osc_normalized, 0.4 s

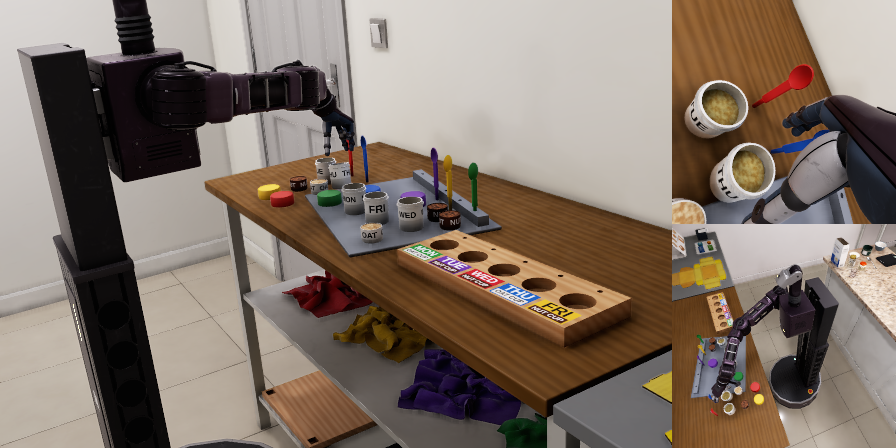R 559 216 103, -4 -17 -98, 87 47 -12, 81, tips 13 -11 103, 20 89 104, 5 90 105, -8 34 56, -18 33 50. Base. Camera -260 -1392 549, 42 84 -34, 88 -47 -9

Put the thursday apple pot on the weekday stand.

[-0.001, -0.003, -0.012, 0.000, 0.000, 0.000, -1.00, 0.000, 0.000, 0.000, 0.000, 0.000, 0.000, 0.000, 0.000, 0.000, 0.000, 0.000, 0.000, 0.000, 0.000, 0.000, 0.000, 0.000, 0.000]
